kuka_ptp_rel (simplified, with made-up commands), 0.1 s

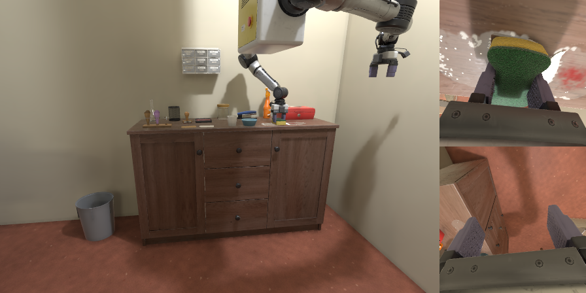R joints 81 -2 -86 51 -100 87 -127, 626 54 1097, 0 0 -100, 0 -100 0, 94. L joints 17 72 -72 112 45 -52 140, 257 402 823, 0 0 -100, 100 -4 0, 46. Torso joints 571. Base. Camera -368 -985 1067, 16 95 -27, 99 -17 0

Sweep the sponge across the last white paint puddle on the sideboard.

R: PTP_REL {A1 0.00, A2 0.06, A3 -0.01, A4 0.08, A5 0.00, A6 0.02, A7 0.02}
L: PTP_REL {A1 0.99, A2 -0.48, A3 0.53, A4 -0.46, A5 1.29, A6 -1.01, A7 -1.03}
L: GRIP(43.4)
